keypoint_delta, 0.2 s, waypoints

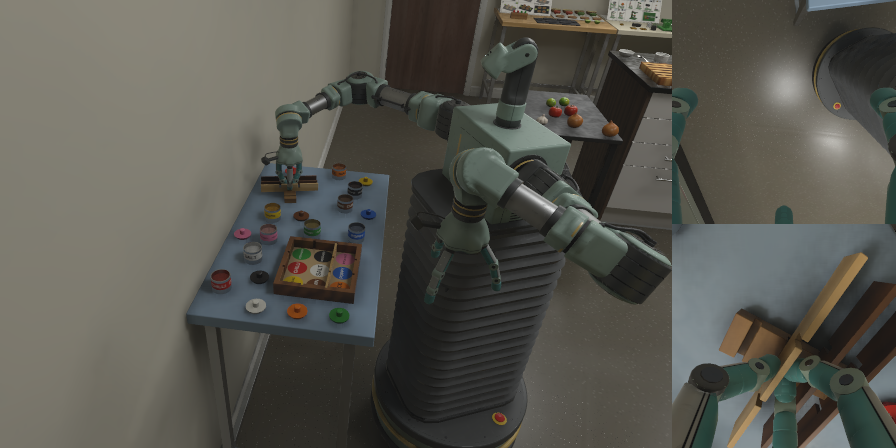R -122 868 1491, 0 100 1, -12 -1 99, 0, tips 0 -12 146, 5 4 145, -5 4 146. L 259 643 763, 0 100 0, -29 0 96, 142, tips 0 82 147, 71 -41 147, -71 -41 147. Base. Camera 908, 2 57 82, 100 -4 0

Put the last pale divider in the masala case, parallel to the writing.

R515460430515499469484499530t500526482i469481470m531481469 L500500500500500500500500500
